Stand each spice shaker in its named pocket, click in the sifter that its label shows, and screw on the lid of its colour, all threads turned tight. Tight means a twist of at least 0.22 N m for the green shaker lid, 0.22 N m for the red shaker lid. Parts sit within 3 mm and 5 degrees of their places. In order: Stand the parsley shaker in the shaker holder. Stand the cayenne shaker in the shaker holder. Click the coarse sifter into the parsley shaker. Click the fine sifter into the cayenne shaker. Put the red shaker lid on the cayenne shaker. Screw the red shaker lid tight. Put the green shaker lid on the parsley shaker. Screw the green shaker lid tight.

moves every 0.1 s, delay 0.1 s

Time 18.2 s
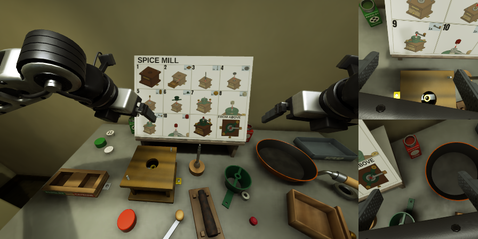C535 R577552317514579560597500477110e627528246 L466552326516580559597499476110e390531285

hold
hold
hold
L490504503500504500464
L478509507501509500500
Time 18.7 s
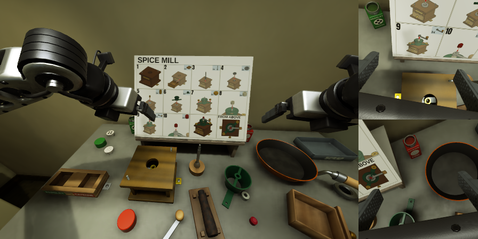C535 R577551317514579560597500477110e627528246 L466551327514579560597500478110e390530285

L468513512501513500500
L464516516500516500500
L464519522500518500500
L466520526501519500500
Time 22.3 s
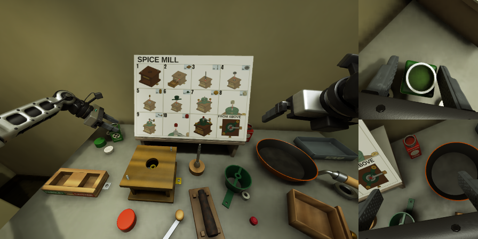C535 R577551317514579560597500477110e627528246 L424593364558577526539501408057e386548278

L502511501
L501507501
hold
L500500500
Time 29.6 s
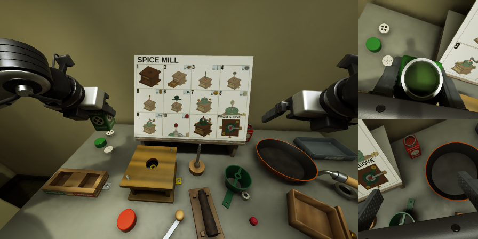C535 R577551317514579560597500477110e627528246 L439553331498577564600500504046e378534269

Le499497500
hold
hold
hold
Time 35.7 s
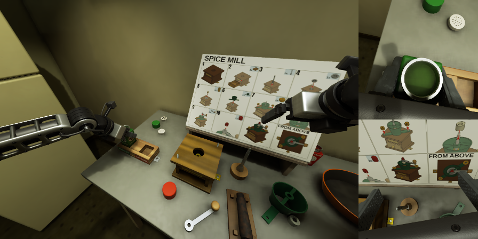C535 R577552317514579560597500477110e627528245 L444594352528577557590500456046e379546269

hold
L499500499
L500500499
L501500499
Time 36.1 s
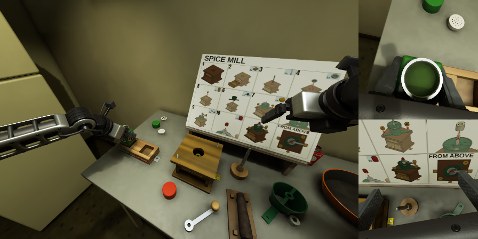C535 R577552317514579560597500477110e627528245 L443594352528577557590500456046e379546268

L502500499
L502500500
L501500501
L500500502
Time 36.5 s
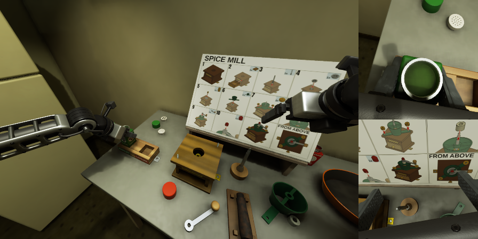C535 R577552317514579560597500477110e627528245 L444594352528577557590501456046e379546268

hold
L499502500
L499503499
L499503499
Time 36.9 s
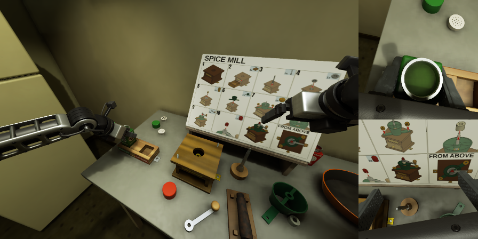C535 R577552317514579560597500477110e627528245 L444594352528577557590501456046e379546268

hold
hold
hold
L500505500
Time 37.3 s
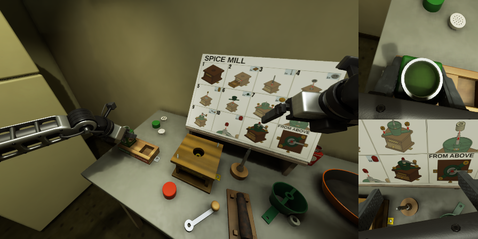C535 R577552317514579560597500477110e627528245 L444595352528577557590501456046e379546268

L500509500
L500511500
L500509500500500500515
L500505499
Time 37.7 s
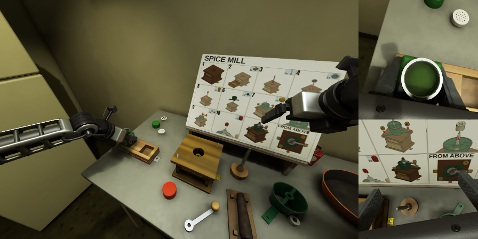C535 R577552317514579560597500477110e627528245 L444599352528577557590501456047e379547268

L500502499
hold
L500498500
L500488500
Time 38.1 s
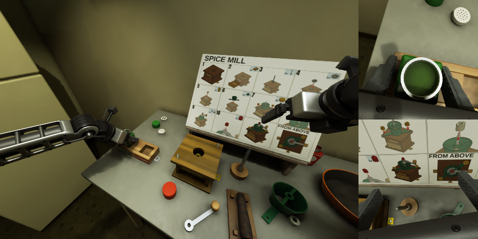C535 R577552317514579560597500477110e627528245 L444600352528577557590501456061e379547268

L500476501
L499468499500499500500
L497465497500497500500
L492463493499492500500
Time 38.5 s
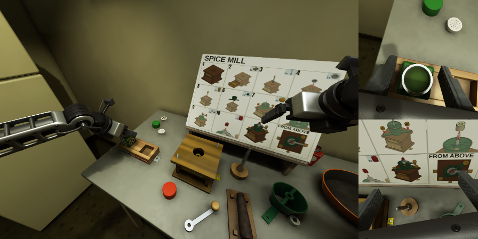C535 R577552317514579560597500477110e627528245 L443589352527577558590501457061e379545268

L487463489499487500500
L483465484500484500500
L480469481500482500500
L477472479499481500500
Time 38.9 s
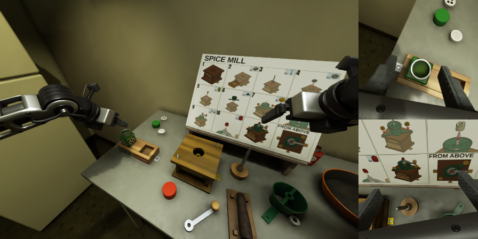C535 R577552317514579560597500477110e627528245 L437573346515577561597500476061e377540264

L476474477499481500500
L475476476499481500500
L475477475499481500500
L476477475499482500500
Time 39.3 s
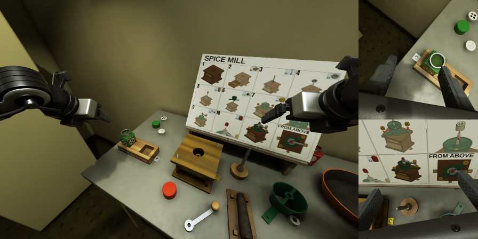C535 R577552317514579560597500477110e627528246 L428563337500578563600500501061e374536258

L477479477499483500500
L482483482499486500500
L488489488499491500500
L494495494499496500500
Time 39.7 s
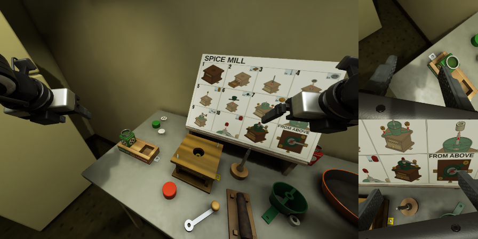C535 R577552317514579560597500477110e627528246 L418554327484579560596500527061e372533253

L498498498
hold
hold
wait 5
R509501494500495500464
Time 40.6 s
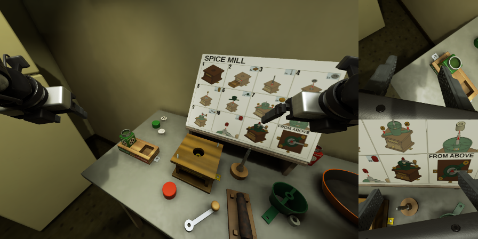C535 R577552317514579560597500477110e627528245 L417553326482579559596500529061e372533252

R519503488500490500500
R530505483501484500500 L501500500
R537505482501480500500
R543505485500477500500
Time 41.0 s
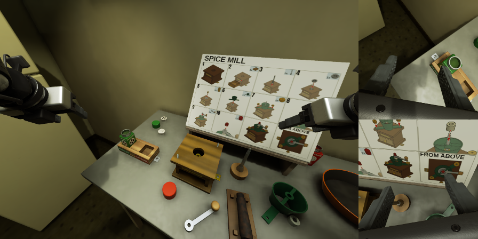C535 R584553313506579562600500491074e630531230 L417553326483579559596500529061e372533252

R546503491501476500500
R548502498501476500500
R547502504501477499500
R545506509501476499500
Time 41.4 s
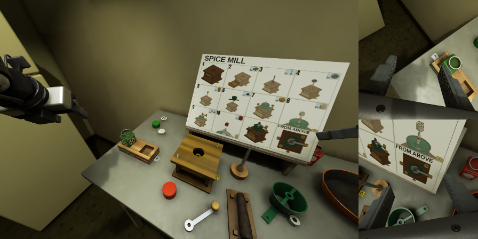C535 R601555308486578561598501521074e628533208 L417553326483579559596500529061e372533252

R543512513501475500500
R538520517501474500500
R532528520501474500500 L500500500
R524535522501476500500
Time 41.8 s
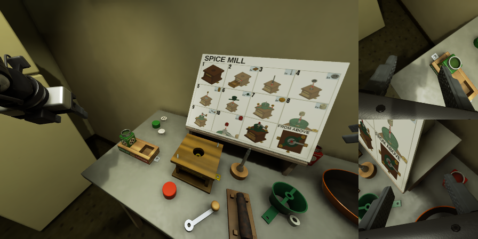C535 R622560314462577552581501558074e629533216 L417553326483579559596500529061e372533252

R519539522501478500500
R516538520501479500500
R514535519501481499500e490506555
R512529515501486499500e487505549
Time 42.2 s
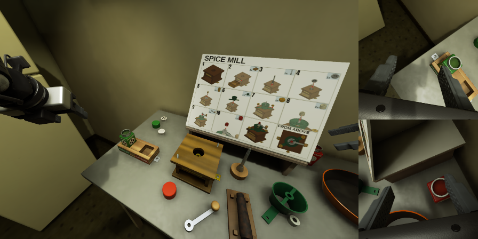C535 R630573322447576538560501580074e629535238 L417553326483579559596500529061e372533252

R509520511501490499500
R505512505500494500500
hold
hold
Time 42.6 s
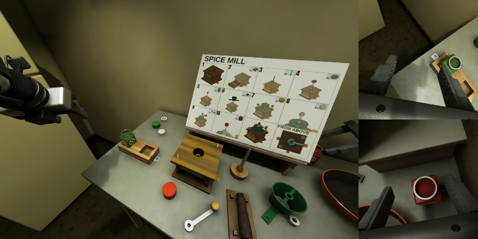C535 R634585327440575527542500591074e623538256 L417553326482579559596500529061e372533252

R501499500
hold
R500501501500500500483
R498509502
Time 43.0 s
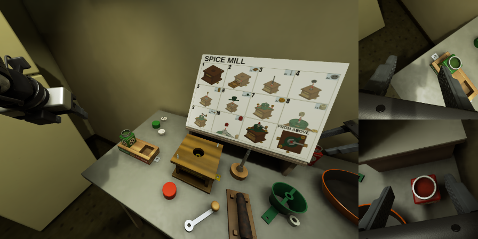C535 R635585328440575527542500591074e623538256 L417553326482579559596500529061e372533252

R495518505
R493525507
R493526508500499500500
R495523506
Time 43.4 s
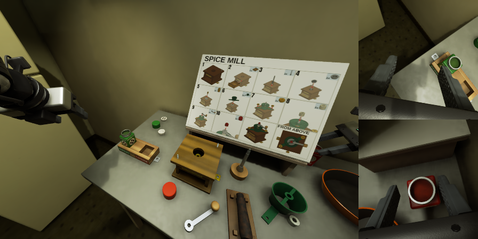C535 R633590329440575527541500591057e622541258 L417553326482579559596500529061e372533252

R496519504
R497516501
R498514501
R499509501
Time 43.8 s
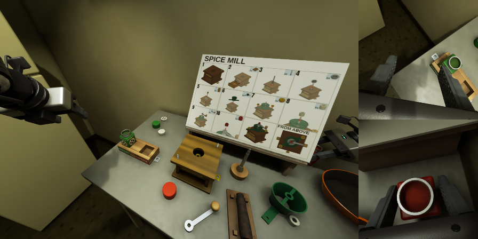C535 R631600331440575527541500591057e619545262 L417553326482579559596500529061e372533252

hold
hold
R500500499500500500484
hold
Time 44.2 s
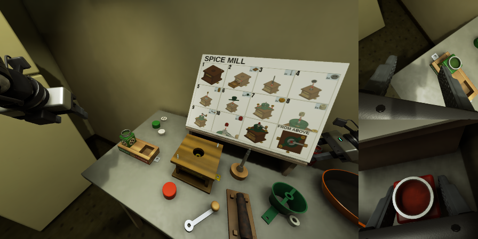C535 R631603331440575527541500591057e618546263 L417553326482579559596500529061e372533252

R500500500
hold
hold
R500500500500500500494
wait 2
R500488499
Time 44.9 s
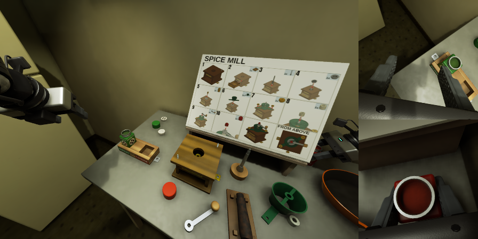C535 R631603331440575527541500591046e619546262 L417553326482579559596500529061e372533252

R500475496
R500463487
R499457478
R499450471500500500500
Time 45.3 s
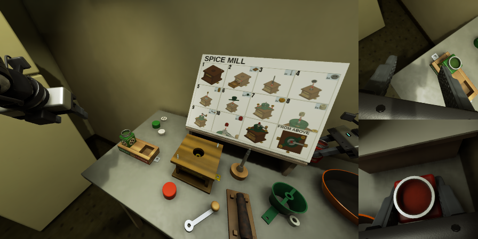C535 R630594329440575527541500591046e623541255 L417553326482579559596500529061e372533252

R498445466500500500500
R498443465
R496444464
R489446466
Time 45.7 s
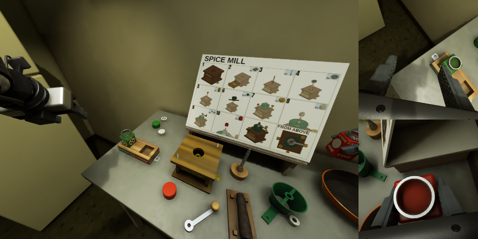C535 R630571315441576527541500591046e629534236 L417553326482579559596500529061e372533252

R480449469
R463459476500500500500
R448470484
R439483493500500501500
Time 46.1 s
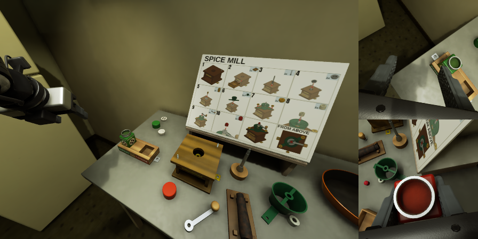C535 R621550302441576528542499591046e630532223 L417553326482579559596500529061e372533252

R435494499
R433499503
R432500504500500501500
R432500504
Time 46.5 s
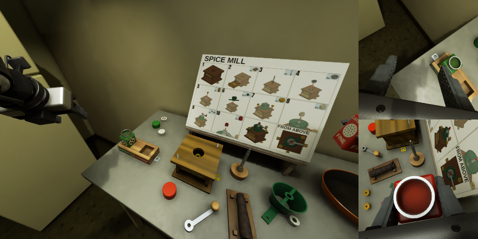C535 R594545300441576528542499591046e630532219 L417553326482579559596500529061e372533252

R432500504
R432500504500500501500
R432500504e497491536 Le500501500
R432500504e494486542
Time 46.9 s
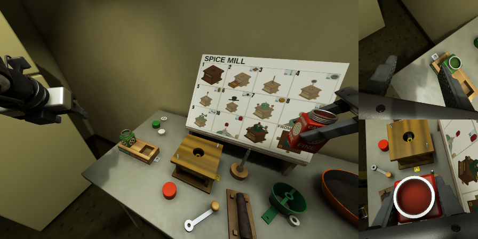C535 R565545302441576528543500590046e630531228 L417553326482579559596500529061e372533252

R432499504500500501500 Le501500500
R432500504
R432500503
R432500503
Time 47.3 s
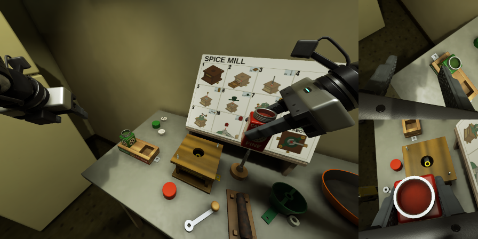C535 R540545303441576528543500590046e625524248 L417553326482579559596500529061e372533252

R432499504
R431500505
R432504507500500501500e446480549
R437514514e447487541
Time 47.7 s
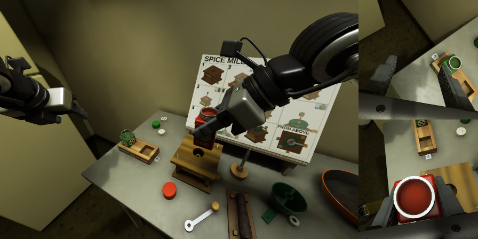C535 R508545305441576528543500590046e609516273 L417553326482579559596500529061e372533252

R445524522 Le501499500
R461537531
R478547537500501501500
R491553540
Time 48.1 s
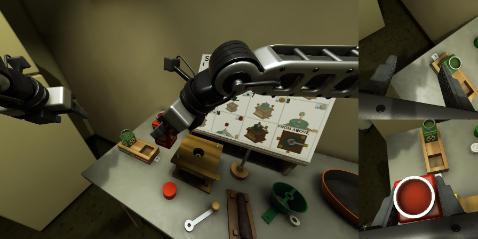C535 R486555313441576528543500590046e590514288 L417553326482579559596500529061e372533252

R497553541
R500550539
R501545535
R501535526
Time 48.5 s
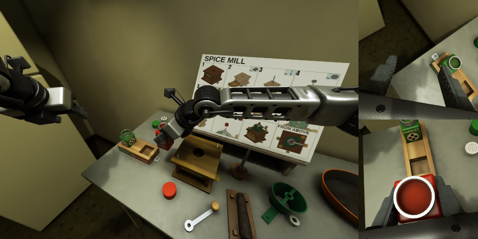C535 R483574328441575528544501590046e585528293 L417553326482579559596500529061e372533252

R500523517
R500512509
R500506503
R500502501
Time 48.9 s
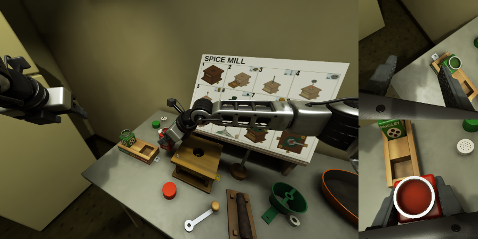C535 R484587338441575529544501590046e582535294 L417553326482579559596500529061e372533252

hold
hold
hold
R490501500
R480502500
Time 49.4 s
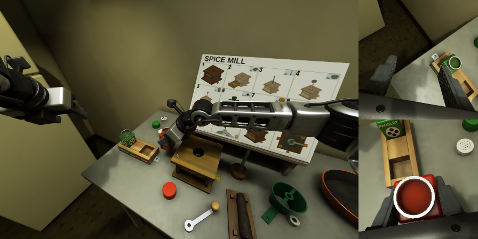C535 R484588338441575529544500590046e582536294 L417553326482579559596500529061e372533252

R471503501e472499509
R465504501 Le501500500
R463504501
R466505500
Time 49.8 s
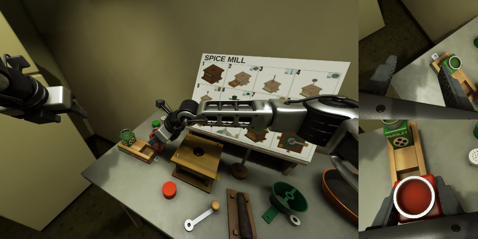C535 R472588339441575529544500590046e571535298 L417553326483579559596500529061e372533253

R475507500
R484507500
R493507500
R499506500
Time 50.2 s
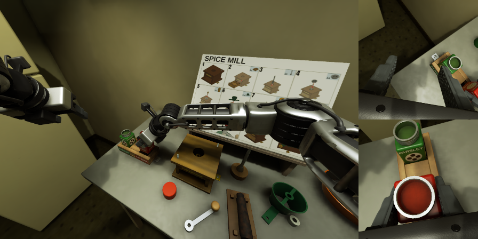C535 R461592339441575529544500590046e560538299 L417553326482579559596500529061e372533252

R500505500
R500505500
R500505500
R500505500
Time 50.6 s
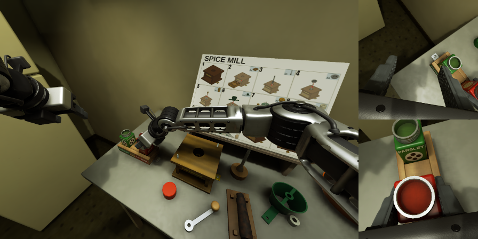C535 R460594339441575529544500590046e559539299 L417553326482579559596500529061e372533252

hold
hold
hold
R500505500
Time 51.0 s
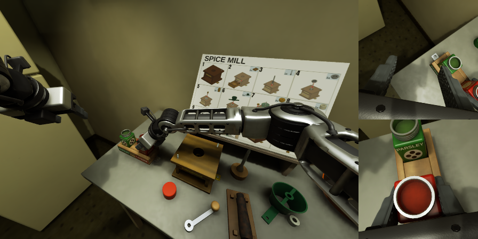C535 R460596339441575529544500590046e559540299 L417553326482579559596500529061e372533252

R500509500
R500511500
R500509500500500500515
R500506500
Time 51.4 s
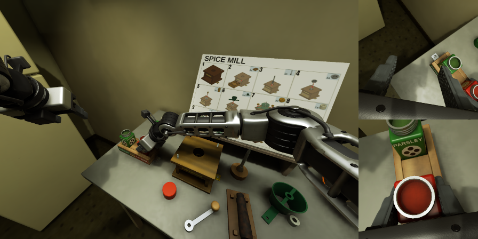C535 R460599339441575529544500590049e559542299 L417553326482579559596500529061e372533252

hold
hold
R500498500
R501489500
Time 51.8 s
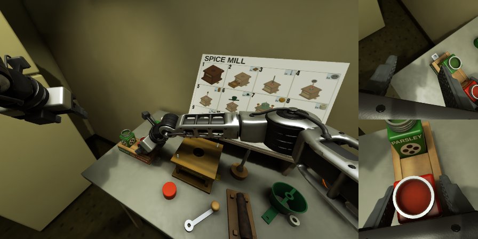C535 R460600339441575529544500590061e559543299 L417553326482579559596500529061e372533252

R502478499
R504471499500501500500
R508467499500503500500
R516466498500507500500
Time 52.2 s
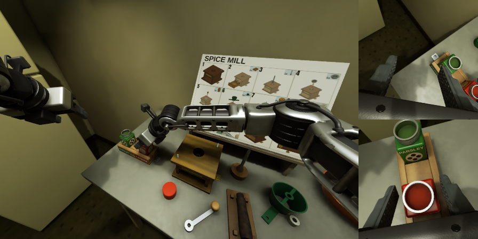C535 R461590339441575529545500589061e561538299 L417553326483579559596500529061e372533252

R525465496500510500500
R537465495500514499500e531471493
R547466493499518499500e535469489
R554469492499520499500
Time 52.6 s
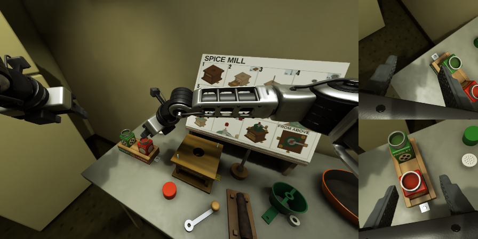C535 R474575337448575539560500580061e571527297 L417553326483579559596500529061e372533252

R558473491499520499500
R560478491499520499500
R562483490499521499500e541485475
R564488490499521499500e540489472
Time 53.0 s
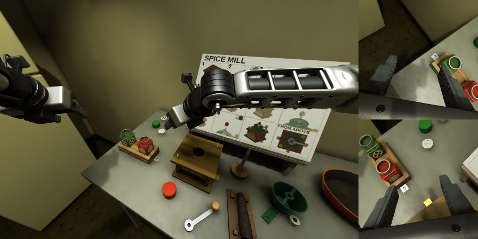C535 R499563333462576552581500558061e588518290 L417553326483579559596500529061e372533252

R565492489499521499500e539494470
R565493489498520499500e538497467
R565493489498520499500e536498464
R565493488499521499500
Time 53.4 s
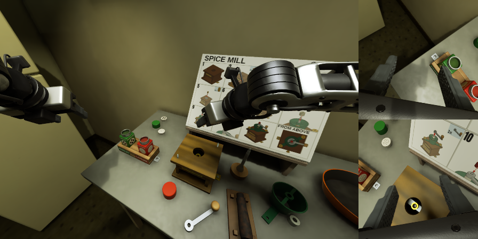C535 R527559328480577560595500531061e606515276 L417553326483579559596500529061e372533252

R565493488499521499500
R565493488498520500500
R564493488498520500500
R559493488499519499500
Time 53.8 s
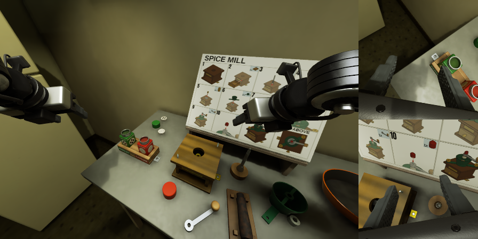C535 R555555322498578563600501501061e619517259 L417553326483579559596500529061e372533252

R552494490499517499500e514507467
R539496493499512500500
R526497495499508500500
R513498498
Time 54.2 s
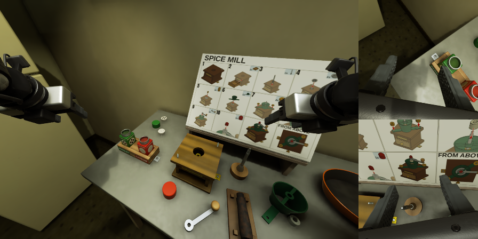C535 R573553318511578561598501481061e626521245 L417553326483579559596500529061e372533253

hold
R501500500
R501501500500501500500
hold
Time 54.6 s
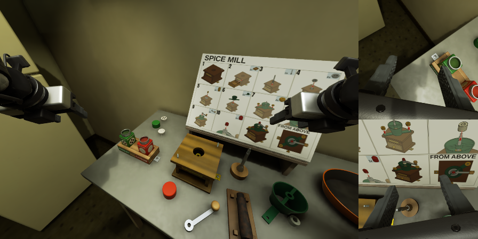C535 R577552318513579560598500478061e627522242 L417553326483579559596500529061e372533253

R499500500
L501501501
L507505509501501500500e502500509
L514510519501504500500e505501519
